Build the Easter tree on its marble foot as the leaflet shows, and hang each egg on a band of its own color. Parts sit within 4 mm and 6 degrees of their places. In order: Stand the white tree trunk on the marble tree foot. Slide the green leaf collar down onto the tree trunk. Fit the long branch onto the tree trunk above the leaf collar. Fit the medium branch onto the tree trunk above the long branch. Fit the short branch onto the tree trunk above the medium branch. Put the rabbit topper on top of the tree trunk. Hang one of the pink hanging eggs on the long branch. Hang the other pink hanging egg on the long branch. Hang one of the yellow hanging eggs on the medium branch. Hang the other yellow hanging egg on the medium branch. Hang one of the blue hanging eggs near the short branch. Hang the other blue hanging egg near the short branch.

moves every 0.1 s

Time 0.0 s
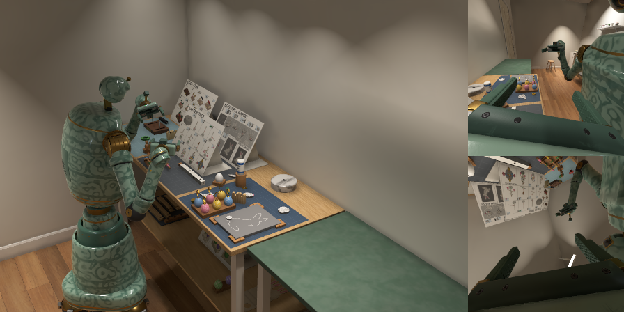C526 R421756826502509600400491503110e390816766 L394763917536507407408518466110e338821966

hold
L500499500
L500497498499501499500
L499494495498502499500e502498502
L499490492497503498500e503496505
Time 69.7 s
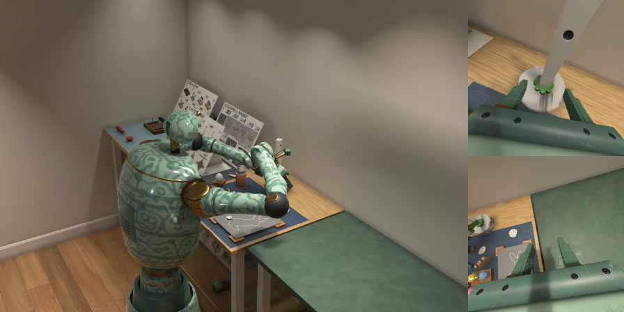C526 R555769741551580531551500414046e536742654 L552820864558561553568500427071e453769856

L499499500
L494497500500499501500
L486495499500497502494
L473493496500493504500
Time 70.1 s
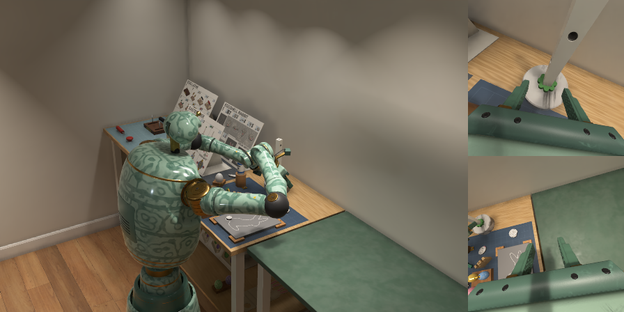C526 R555769741551580531551500414046e536742654 L549819864556562555569501428065e451768857

L462492494499489506495
L453493491499486507500
L448495489499484507494e491492507
L446496491500483506500e492492506
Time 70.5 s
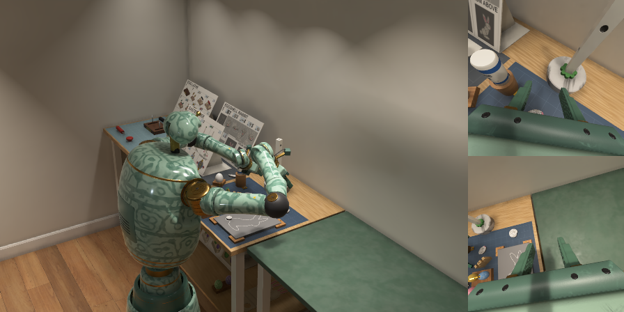C526 R555769741551580531551500414046e536742654 L530816859539567563582506443054e446766861

L444498495502483505495e491493506
L444498502503483504500
L445499510504483503494
L447501518504483502500
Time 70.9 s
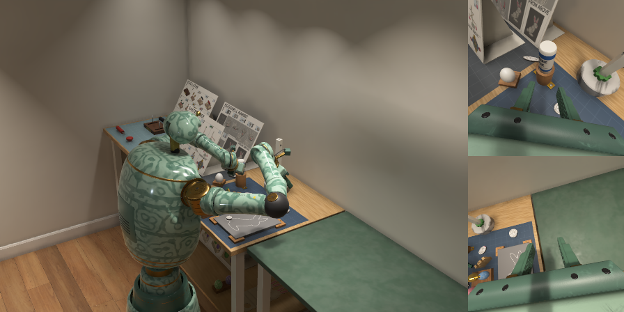C526 R555769741551580531551500414046e536741654 L503815861518565574594512467043e440763865

L449501525504484502495
L452503529505484501500
L453505531506483501494
L455507532506483501500
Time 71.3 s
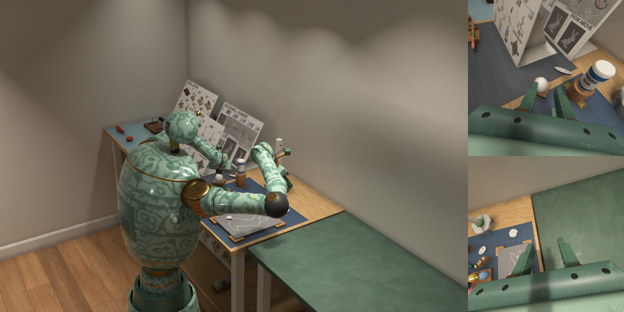C526 R555769741551580531551500414046e536741654 L482817873499559580599514491033e429760870

L456508534507483500496
L456509534507484500500
L456508534506485499497
L455506532505488498500
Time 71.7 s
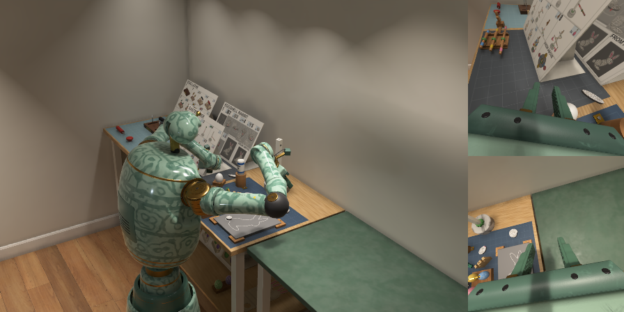C526 R555769741551580531551500414046e536741654 L462820887481552583598512514026e417760872

L455503530504491498500
L455500528503493497500
L455499527502495497500
L454498527502496497500
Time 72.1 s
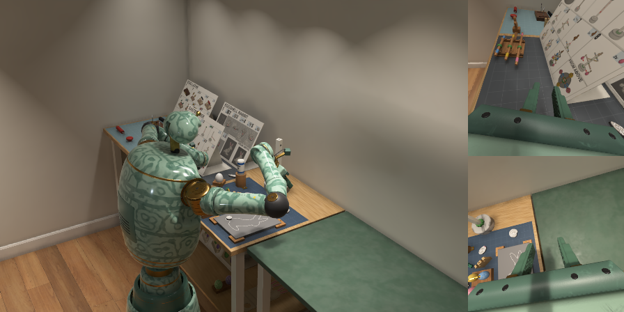C526 R555769741551580531551500414046e536741654 L442820900476550583597507524026e396761872

L455498527501497496500
L456498527501497496500
L457499529501497497500
L459502532501495497500
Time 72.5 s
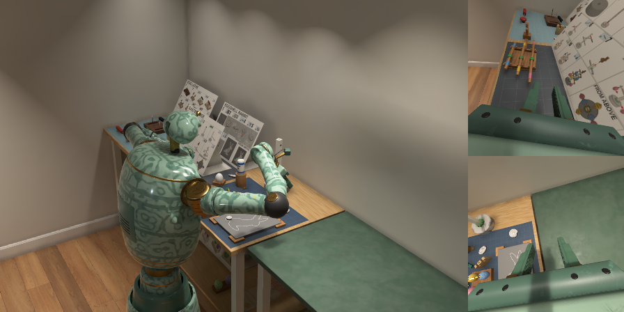C526 R555769741551580531551500414046e536741654 L425820910474550583596503528026e374760866

L462504534501494497500
L469508534501493499500
L477511532502492500500
L486509524501493500500
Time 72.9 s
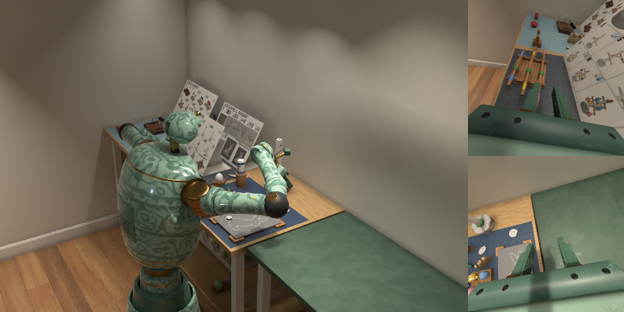C526 R555769741551580531551500414046e536741654 L409824926465549580592500540026e369760864

L493506514501496500500
L497503506501498500500
hold
hold
hold
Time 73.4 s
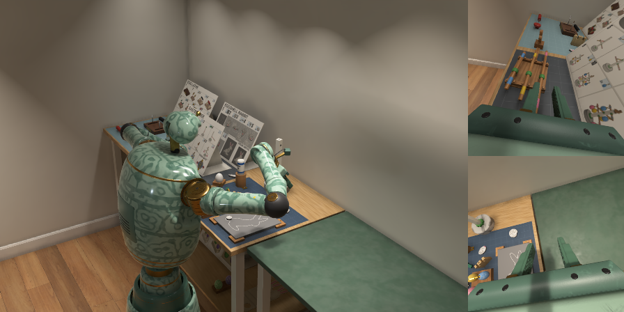C526 R555769741551580531551500414046e536741654 L408825929463548579591500542026e371760865

hold
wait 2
L498505502
L495511504
L491519508
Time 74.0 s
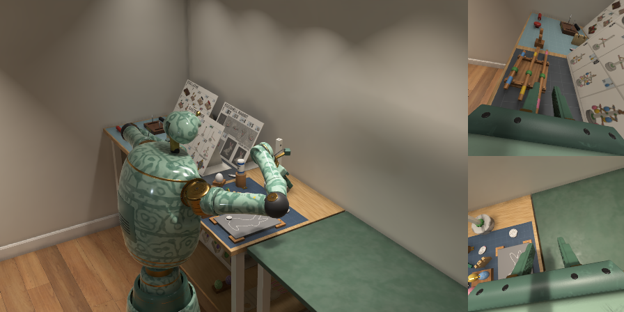C526 R555769741551580531551500414046e536741654 L407828930463548579591500542026e371760865

L489525510500499500500
L491525509
L494520507
L497512504
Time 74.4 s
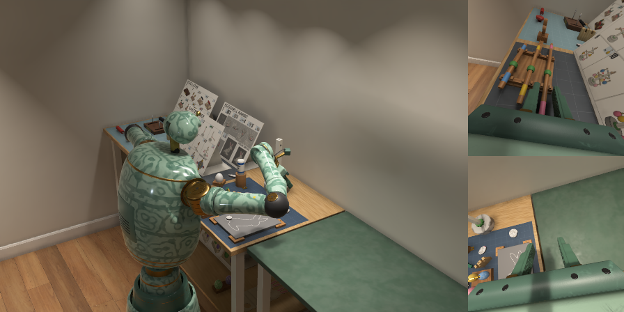C526 R555769741551580531551500414046e536741654 L403837934462548579590500543026e376763867

L498506501
L499503500
L499502501
hold
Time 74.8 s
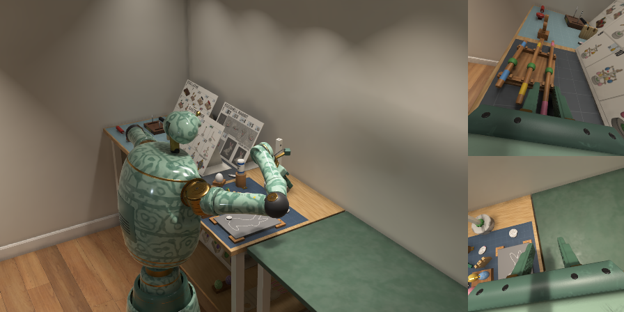C526 R555769741551580531551500414046e536741654 L403840935462548579590500543025e377763867

hold
L500500500500500500474
hold
hold
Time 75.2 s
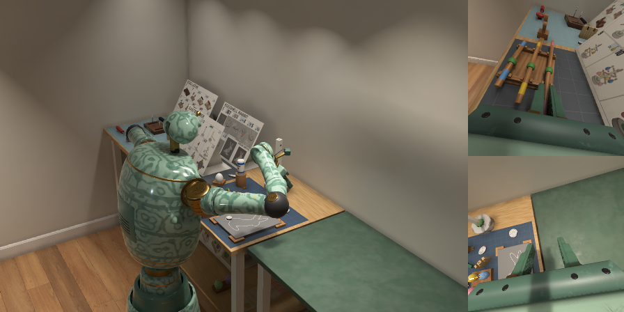C526 R555769741551580531551500414046e536741654 L403840935462548579590500543009e377763867

hold
hold
hold
L499493499
L501487499
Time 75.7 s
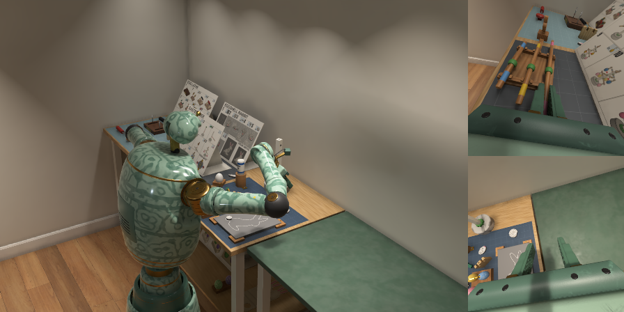C526 R555769741551580531551500414046e536741654 L403838934462548579590500543009e376763867

L508482498500497500500
L518480495499493500500
L530483489499488500500e530498511
L538489483499485499500
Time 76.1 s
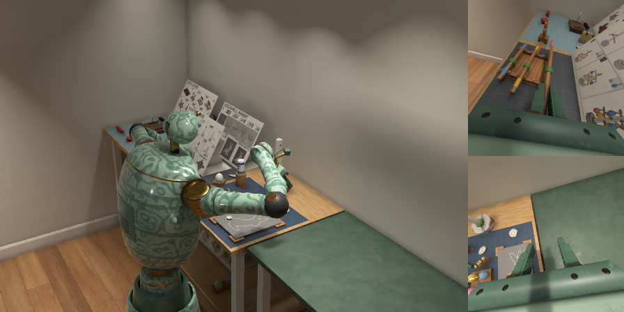C526 R555769741551580531551500414046e536742654 L413831931453549574584499554009e381762869

L540489477500485499500
L538489470500486498500
L535487467500487496500
L533486465500488496500
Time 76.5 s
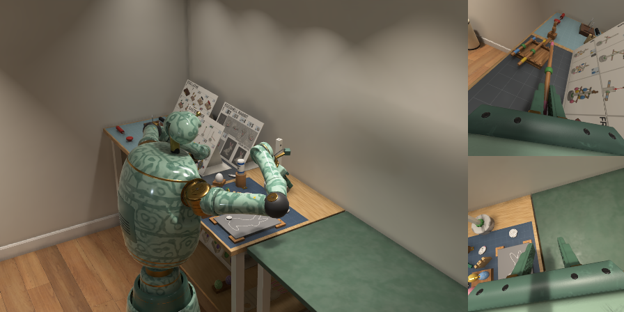C526 R555769741551580531551500414046e536742654 L429826919442551563572495570009e398762873

L531485463500488495500e533490502
L529484461500489494500
L527483460500489494500
L525483459501488494500
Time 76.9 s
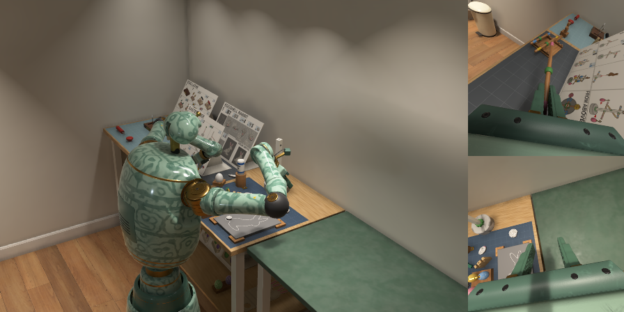C526 R555769741551580531551500414046e536742654 L442819902438556554559488580009e410756873

L524482459501487493500
L522481461501487492500
L517482468501487492500
L512485476502488493500
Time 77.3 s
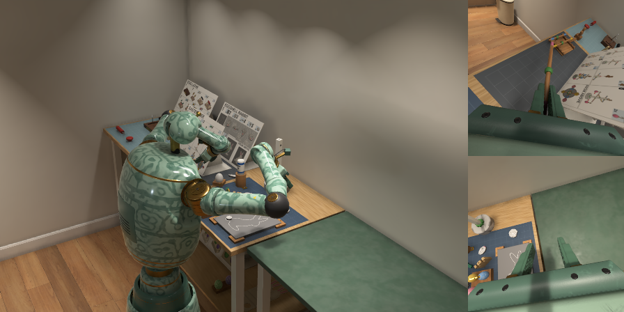C526 R555769741551580531551500414046e536742654 L451811887436563544541479589009e421745871

L507490485501491495500
L504494492500494497500
hold
hold
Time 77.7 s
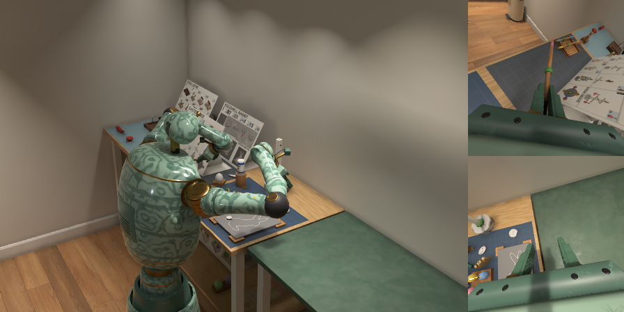C526 R555769741551580531551500414046e536742654 L453809884435565540534477591009e424741870

hold
B501497496
B502490484
B504479469
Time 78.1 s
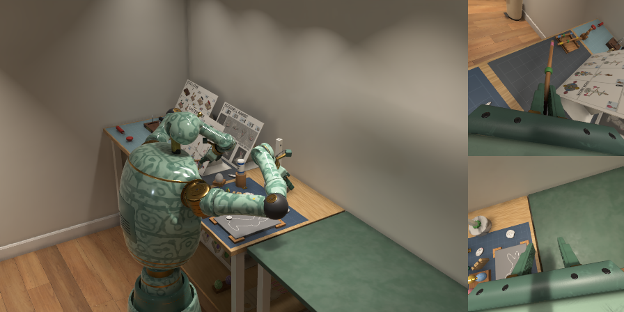C526 R557769735553580529548500412046e536742650 L460810881437565542537478590009e428741868

B507469454
B508462443
L501499498501500500500 B508457436
B508455433
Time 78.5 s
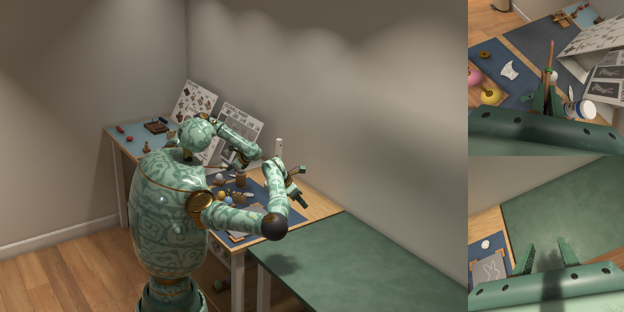C526 R568769696557580519532500405046e531742619 L498810857445565553552477582009e462741852

B508457436
L499499500 B508461442
B507468452
B505478467
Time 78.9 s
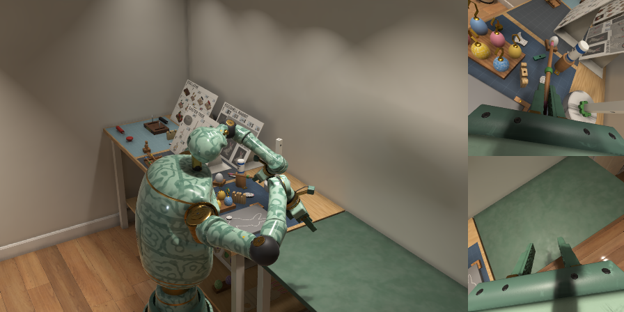C526 R570769659559580510516501401046e521742588 L528809830455564562565477572009e493741829

B503489483
B502495491
B505493487
B510487476
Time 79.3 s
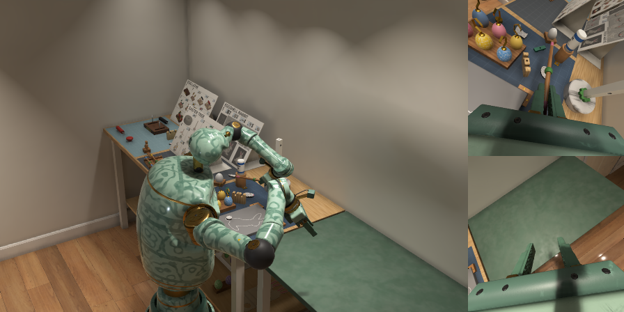C526 R570769651560580507512500401046e518742580 L536810823458565563568477569009e502741822

B514480464
B517475455
B520472449
B521469444
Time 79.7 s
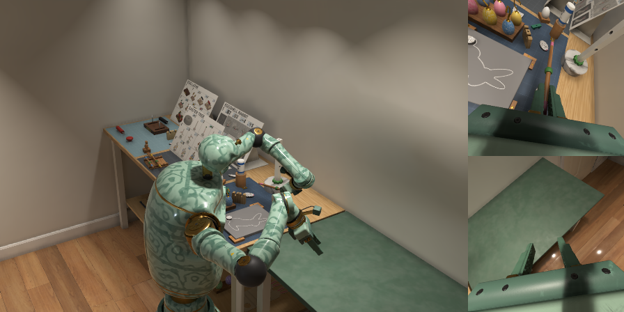C526 R571769622560580498497500400046e510742561 L562809797467565569577477559009e526741803

B521469443
B521470445
B520472449
B517475456
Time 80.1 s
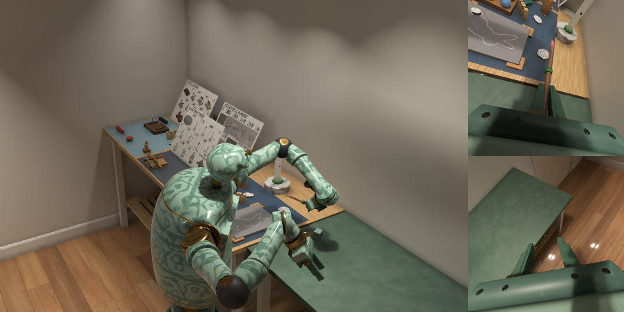C526 R568769589559580489481500402046e496742539 L587809764479565573586477545009e553741775

B513481466
B509488477
B504494489
hold
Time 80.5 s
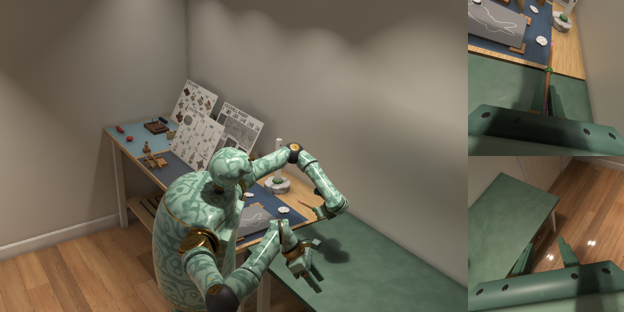C526 R565769578558580486476501403046e489742530 L594809751483565574588477540009e563741761

hold
hold
hold
L502501505
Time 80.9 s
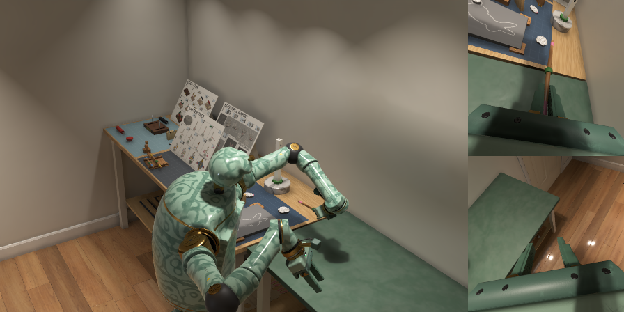C526 R565769578558580486475500403046e489742530 L594809751483565574589477540009e563741761

L504502512499500499500
L506504522498499498500
L508506532499498497500
L506505541501496496500
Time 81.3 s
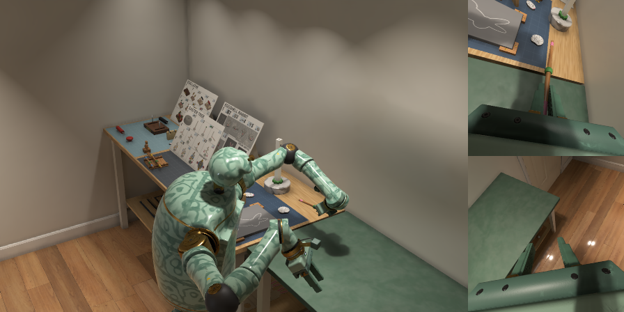C526 R565769578558580486476500403046e489742530 L597812763483566573587475543009e559745768

L503503547504495496500
L501502549506494497500
L500501550506493497500
L499500551507493497500
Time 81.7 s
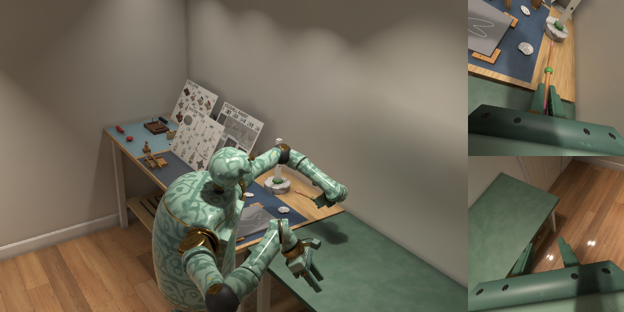C526 R565769578558580486476500403046e489742530 L597812785478561576581468549009e552749777

L499499551508492497500
L500500550508492498500
L500500550509492498500
L499500550509491498500
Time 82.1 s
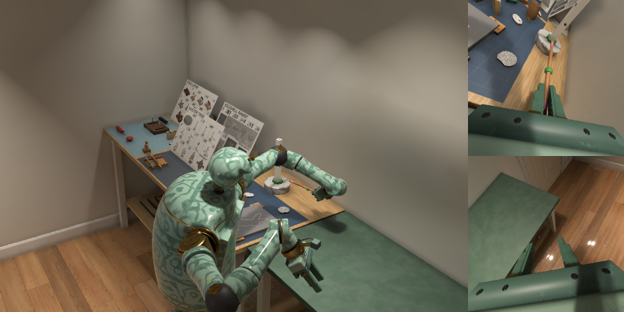C526 R565769578558580486476500403046e489742530 L596812807469552580573459555009e549753781

L499500549509491498500
L500500545508492498500
L500500538507493499500
L500500526505495499500
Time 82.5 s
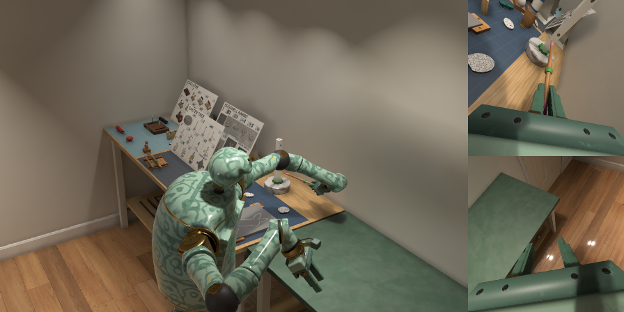C526 R565769578558580486476500403046e489742530 L595812826460544580565452559009e551758779

L500500516503498499500
L501499507
L500499501501500500500
hold
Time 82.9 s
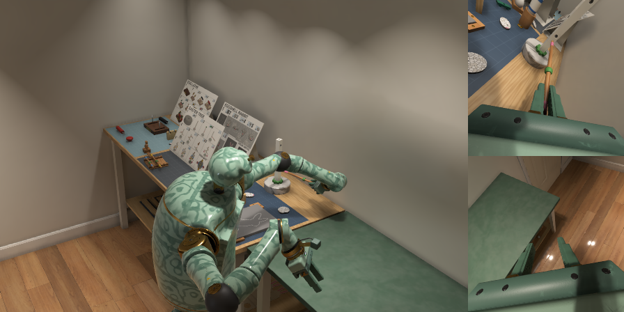C526 R565769578558580486475500403046e489742530 L595812828459542581564450558009e552759778

L500500500
hold
hold
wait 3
L500499499
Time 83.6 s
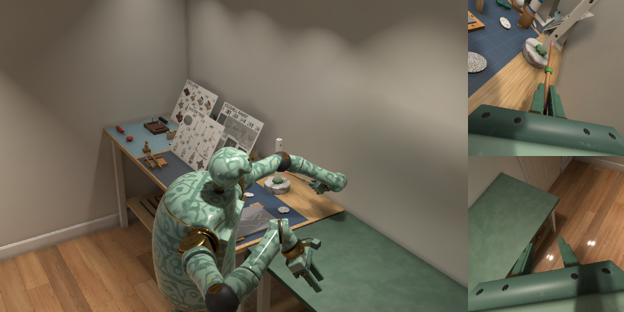C526 R565769578558580486475500403046e489742530 L595812828459542581564450558009e552759778

hold
hold
hold
L499496502
L498493504
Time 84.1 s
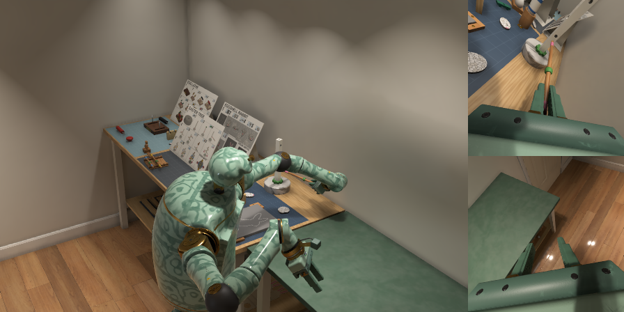C526 R565769578558580486475500403046e489742530 L595812828459542581564450558009e552759778

L498491505499499500500
L498492505
L499495503
hold
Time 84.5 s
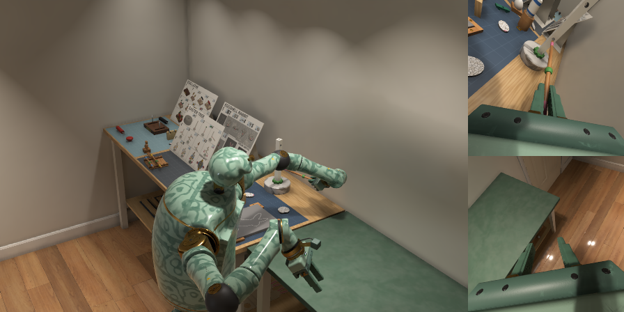C526 R565769578558580486475500403046e489742530 L595809830458543580564451559009e551758779

hold
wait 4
L499499500
L498500501501500500500
hold
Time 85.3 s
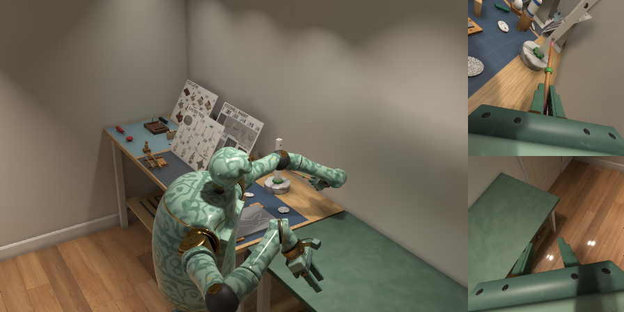C526 R565769578558580486475500403046e489742530 L595809830458542581564450559009e551758779

L498501502501501500500
L497501502501501501500
L496501502501500501500
L496501503501500500500
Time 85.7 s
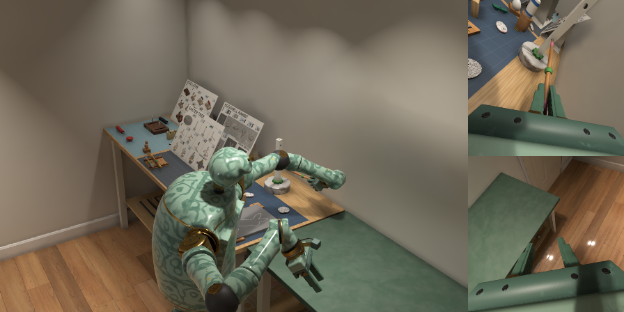C526 R565769578558580486475500403046e489742530 L594809831459540582565450558009e550758780

L496501504501500500500
L496500504
L496500503
L496500503
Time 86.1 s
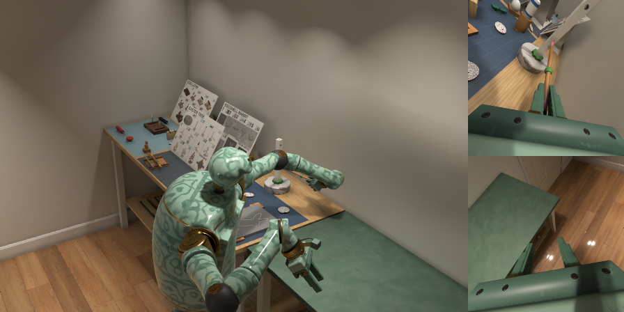C526 R565769578558580486476500403046e489742530 L592810832459540582565450557009e549759781

L496499504
L496499504
L497499503
L498499502e496504503
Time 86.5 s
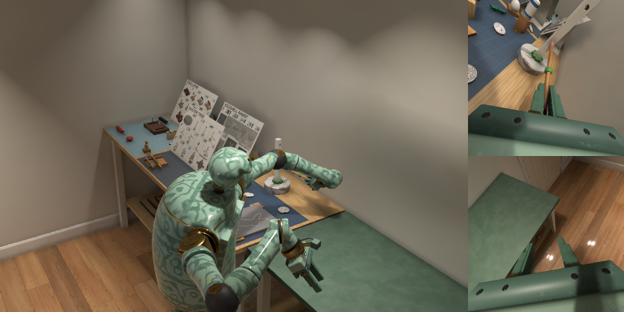C526 R565769578558580486475500403046e489742530 L591810834459540582565450557009e547758782

L498499502e496505503
L498500502e498501501
L498500502
L499499500
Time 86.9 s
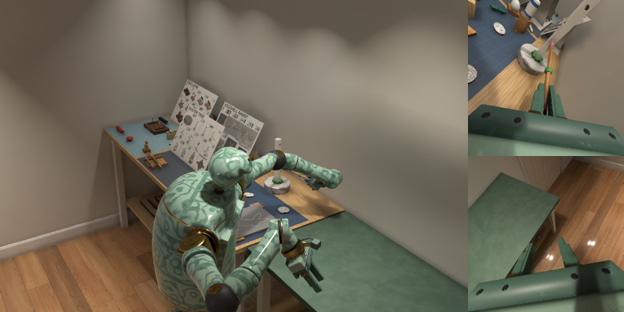C526 R565769578558580486475500403046e489742530 L591810834459540582565450557009e547759782

hold
L499500501
hold
hold
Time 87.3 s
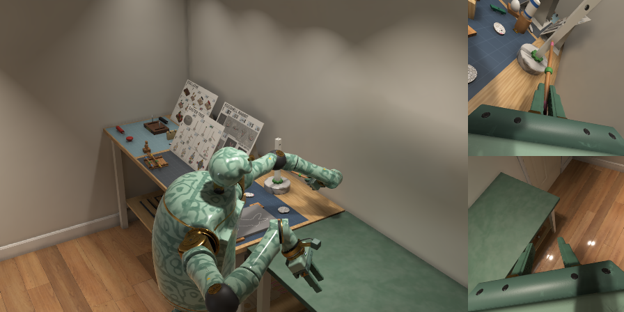C526 R565769578558580486475500403046e489742530 L591810834459540582565450557009e547759782

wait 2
L500500499
L501500498
L502500497
L503499496
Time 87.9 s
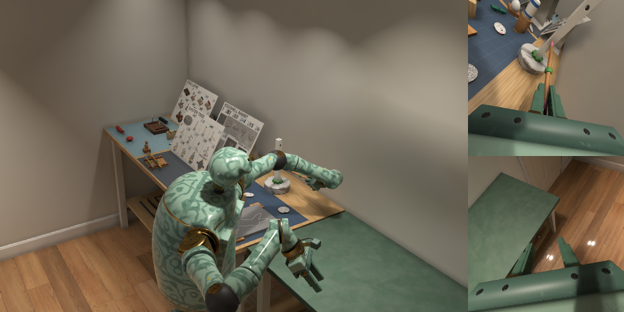C526 R565769578558580486476500403046e489742530 L591810833458540582565450557009e547760782

L503498496
hold
L498499501
L496499503
